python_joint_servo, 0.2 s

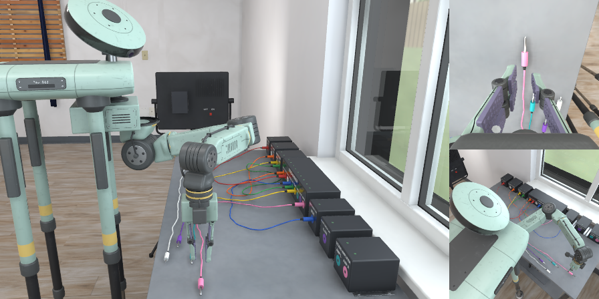R joints 19 103 83 109 -104 -92 -29, 344 -451 90, 0 0 -100, -98 18 0, 23. Torso joints 591. Base. Camera 203 -1256 597, 23 93 -29, 97 -24 0
arm.servo_j([0.340, 1.796, 1.453, 1.897, -1.819, -1.606, -0.506])
arm.gripper.move(0.023)
torso.move(0.591)
base.move(0.000, 0.000, 0.000)

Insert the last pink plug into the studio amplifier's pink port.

arm.servo_j([0.346, 1.764, 1.487, 1.907, -1.778, -1.583, -0.506])
